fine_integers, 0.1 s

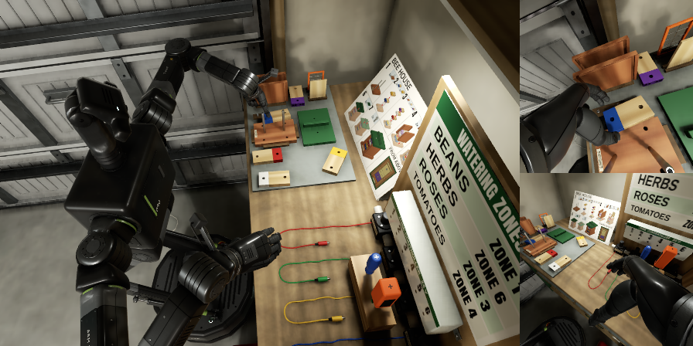R 366 -164 257, -19 46 -87, 92 39 0, 96, tips 15 -12 123, 21 106 124, 4 106 125, -13 107 122, -28 104 102. L 353 473 81, 32 -12 -94, 28 -94 21, 66, tips 15 -6 124, 24 -86 126, 6 -87 125, -10 -41 66, -21 -39 60. Base. Camera 486 -492 1015, -12 57 -81, 99 7 -9
36636,-16448,25739,-14772,-22343,-3999,9600,1497,-1205,12306,2109,10566,12423,397,10634,12532,-1253,10669,12162,-2814,10436,10222,35265,47331,8070,28988,4688,4535,6575,1475,-606,12446,2388,-8648,12571,594,-8713,12540,-988,-4052,6616,-2119,-3931,5970,0,0,0

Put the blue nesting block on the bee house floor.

36644,-16441,25735,-14769,-22335,-3999,9600,1492,-1200,12307,2112,10562,12425,393,10631,12533,-1256,10666,12164,-2816,10434,10224,35300,47161,7394,28984,4691,4533,6579,1487,-600,12436,2385,-8670,12571,590,-8734,12542,-1000,-4062,6593,-2077,-3963,5908,-7,8,-1
